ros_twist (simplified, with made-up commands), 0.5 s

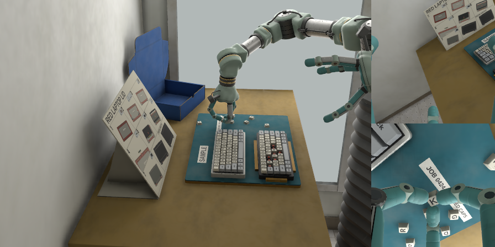R 397 -559 36, 6 -5 -100, -12 -99 4, 14, tips 0 -15 133, 12 7 133, -14 8 133. L 484 40 402, 68 -63 -37, -67 -74 5, 142, tips 0 82 147, 71 -41 147, -71 -41 147. Camera 1204 839 802, -38 -82 -43, -90 43 -2

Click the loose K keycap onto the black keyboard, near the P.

right_twist: {linear: {x: -0.044, y: 0.219, z: 0.042}, angular: {x: 0.06, y: -0.45, z: -1.26}}
right_gripper: {position: 0.000}
right_thumb: {thumb_x: 0.000, thumb_y: 0.000, thumb_z: 0.000}
right_index: {index_x: -0.002, index_y: -0.001, index_z: -0.001}
right_middle: {middle_x: 0.002, middle_y: 0.000, middle_z: 0.000}
left_twist: {linear: {x: -0.001, y: 0.001, z: 0.000}, angular: {x: 0.00, y: 0.00, z: 0.00}}
left_gripper: {position: 0.142}
left_thumb: {thumb_x: 0.000, thumb_y: 0.000, thumb_z: 0.000}
left_index: {index_x: 0.000, index_y: 0.000, index_z: 0.000}
left_middle: {middle_x: 0.000, middle_y: 0.000, middle_z: 0.000}
